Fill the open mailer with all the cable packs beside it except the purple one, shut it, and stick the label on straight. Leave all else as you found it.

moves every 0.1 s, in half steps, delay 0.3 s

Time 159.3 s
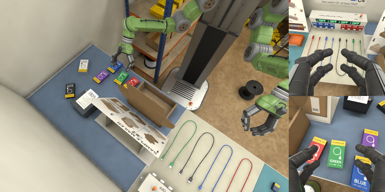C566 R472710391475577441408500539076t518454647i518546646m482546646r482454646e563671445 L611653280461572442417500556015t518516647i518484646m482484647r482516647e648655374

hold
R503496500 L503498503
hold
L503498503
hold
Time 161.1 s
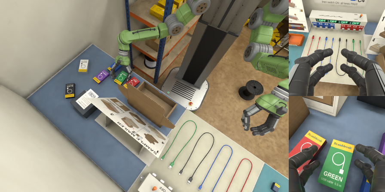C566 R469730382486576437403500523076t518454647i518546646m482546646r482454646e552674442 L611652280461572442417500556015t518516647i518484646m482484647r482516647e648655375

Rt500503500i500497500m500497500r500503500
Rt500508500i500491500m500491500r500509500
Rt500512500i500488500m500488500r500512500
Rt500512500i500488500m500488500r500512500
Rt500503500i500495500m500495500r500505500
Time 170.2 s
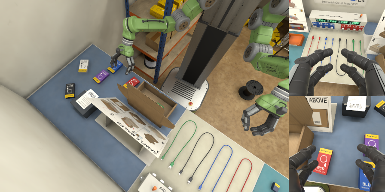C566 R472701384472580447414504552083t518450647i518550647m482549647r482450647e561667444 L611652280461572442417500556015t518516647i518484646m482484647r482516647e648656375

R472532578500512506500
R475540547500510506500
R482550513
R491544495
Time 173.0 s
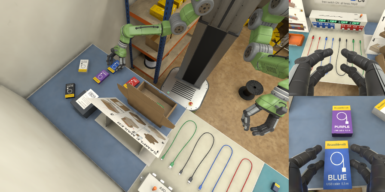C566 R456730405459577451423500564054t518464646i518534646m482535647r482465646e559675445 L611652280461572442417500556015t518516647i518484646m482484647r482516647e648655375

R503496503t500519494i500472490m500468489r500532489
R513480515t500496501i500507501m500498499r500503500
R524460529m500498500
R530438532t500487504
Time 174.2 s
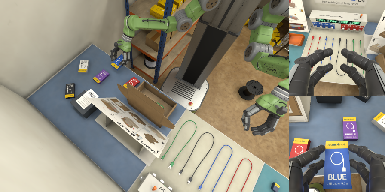C566 R467709395463582457424500565045t518469646i518531646m482534647r482466647e562668444 L611652280462572442417500556015t518516647i518484646m482484647r482516647e648655375

R550470404
R559480409498502501500m500491499
R567492412497504503500r500508498
R575502419495504504500m500490498r500509498
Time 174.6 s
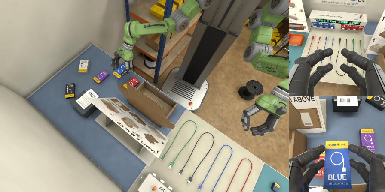C566 R474701374467585459424502565045t518469646i518531646m482534647r482467647e558665440 L611652280462572442417501556015t518516647i518484646m482484647r482516647e648655375

R582510426492504506500m500490498
R587514432491504508500m500489498r500510499
R585516436489504509500
R575512443491504508500m500489498
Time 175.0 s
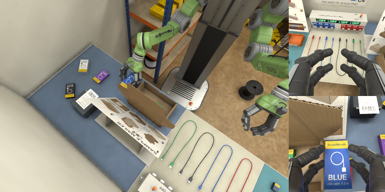C566 R489700354463583459426501567045t518469646i518531646m482533647r482467646e562665438 L611652280462572442417500556015t518516647i518484646m482484647r482516647e648655375

R558508454494504508500r500511498
R533502475m500488498
Rr500512497
R501498502m500487497
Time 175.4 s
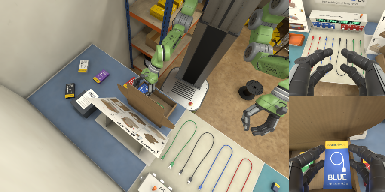C566 R504703342457578456428500570045t518469646i518531646m482533647r482467647e564667438 L611652280462572442417500556015t518516647i518484646m482484647r482516647e648655375

Rr500513497
R498502501r500513498
R496528498500492500500m500487497
R495558494500484500500m500486497r500514498
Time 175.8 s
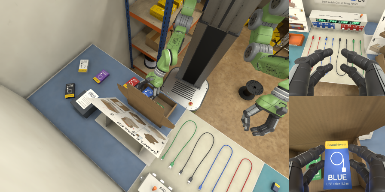C566 R508703339455577455429499570045t518469646i518531646m482533647r482467647e565667438 L611653280461572442417500556015t518516647i518484646m482484647r482516647e648655375

R495574497500484500500
R497576500500490500500r500515497
R498570501m500486497
R501560502m500485497
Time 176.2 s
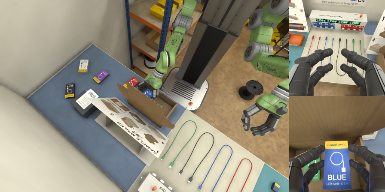C566 R508710338457577453425499566045t518469646i518531646m482532647r482467647e564669438 L611652280461572442417500556015t518516647i518484646m482484647r482516647e648655375

R501544502r500516497
R503530503
R500514503r500517496
R500504503
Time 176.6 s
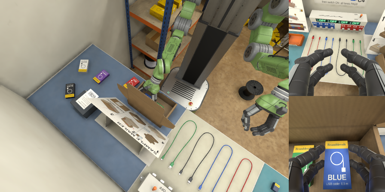C566 R507727337460577451422499563045t518469646i518531646m482532647r482467647e564673438 L611652280461572442417500556015t518516647i518484646m482484647r482516647e648655375

Rm500484496
Rr500517496
Rt500496500i500503500m500487497r500514497
Rt500491500i500509500m500493498r500508498
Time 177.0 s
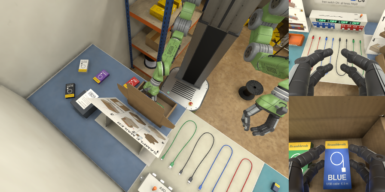C566 R507730337460577451422499563045t518469646i518531646m482533647r482467647e564673438 L611652280461572442417500556015t518516647i518484646m482484647r482516647e648655375

Rt500486500i500514500m500501499r500500499
Rt500488500i500513500m500504499r500497499
Rt500492500m500506499r500494499
Rm500507500r500493500
Rm500509500r500491500
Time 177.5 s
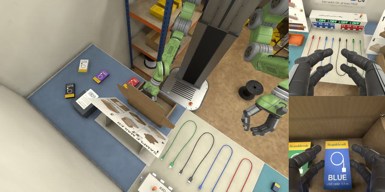C566 R507730337460577451422499563069t518457646i518542647m482535646r482466646e564673438 L611652280461572442417500556015t518516647i518484646m482484647r482516647e648655375

Rm500508501r500492501
R501500502r500494500
hold
R501494502r500498500
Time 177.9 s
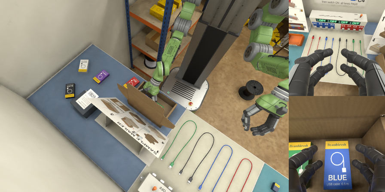C566 R507730337460577451422499563076t518454646i518546646m482544646r482457646e564673438 L611652280461572442417500556015t518516647i518484646m482484647r482516647e648655375

R501472502
R501446504
R505426512500498500500e505494512 Le500498500
R504416523
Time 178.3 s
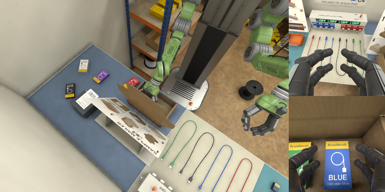C566 R507729337460577451422499563076t518454646i518546646m482546647r482454646e564673438 L611652280461572442417500556015t518516647i518484646m482484647r482516647e648655375

R476420536504492499500
R442434543506484498500
R419450547506478498500
R411462549506478498500
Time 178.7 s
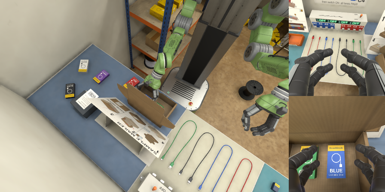C566 R506711342461578450420499561076t518454646i518546646m482546647r482453646e565670441 L611652280461572442417500556015t518516647i518484646m482484647r482516647e649655375

R408466549509478498500
R408466549509478498500
R409464550506478498500
R411464549506478498500
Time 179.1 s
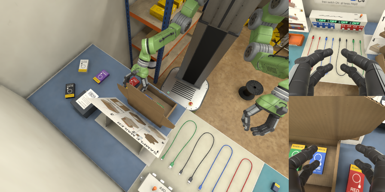C566 R488702352471581448411498546076t518453646i518546646m482546647r482453646e559667437 L611652280461572442417500556015t518516647i518484646m482484647r482516647e649655375

R409464547509478498500
R409466547509478498500
R409466547507478499500
R411466549507478499500
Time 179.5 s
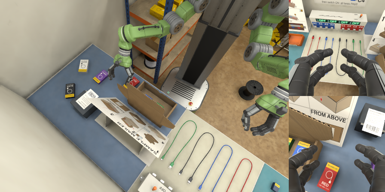C566 R468694362482584448405498530076t518453646i518546646m482546647r482453646e544661432 L611652280461572442417500556015t518516647i518484646m482484647r482516647e649655375

R411464549507480499500
R411464549507480496500
R412464548506478498500
R417466544507480499500
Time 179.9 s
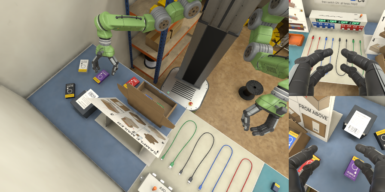C566 R448688372492586450401498513076t518453646i518546646m482546647r482453646e524650430 L611652280461572442417500556015t518516647i518484646m482484647r482516647e649655375

R433472535506484500500
R452476524504490502500
R479486512503496503500
hold
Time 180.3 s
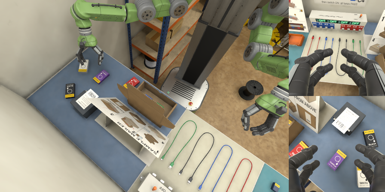C566 R432682381501589453400501499076t518454646i518546646m482546647r482453646e508638430 L611652280461572442417500556015t518516647i518484646m482484647r482516647e649655375

hold
hold
hold
hold
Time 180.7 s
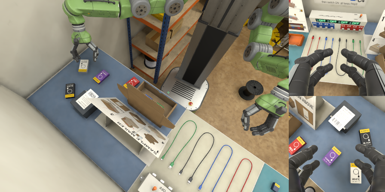C566 R428680383502589455400500495076t518453646i518546646m482546647r482453646e501632430 L611652280461572442417500556015t518516647i518484646m482484647r482516647e649655375

hold
R504496499
hold
hold
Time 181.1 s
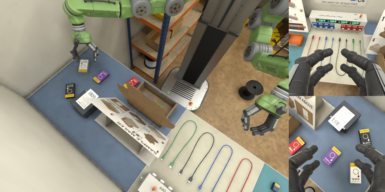C566 R427680383502589455400500496076t518454646i518546646m482546647r482453646e501632430 L611652280462572442417501556015t518516647i518484646m482484647r482516647e649655375

hold
hold
B503499500
B510497498
B520493496
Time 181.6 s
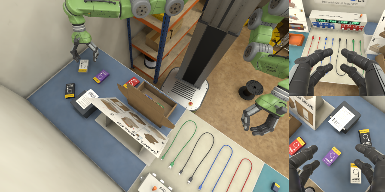C566 R428680383502589455400500496076t518454646i518546646m482546647r482453646e501632430 L611652280462572442417500556015t518516647i518484646m482484647r482516647e649655375

B531489494
B539486493
B545484491
B548483491
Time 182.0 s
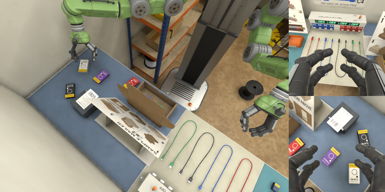C566 R424679381501589454400499497076t518453646i518546646m482546647r482453646e495632426 L606652277461572442418500557015t518516647i518484646m482484647r482516647e641655369

B549483491
B546484491
B542485492
B534488494
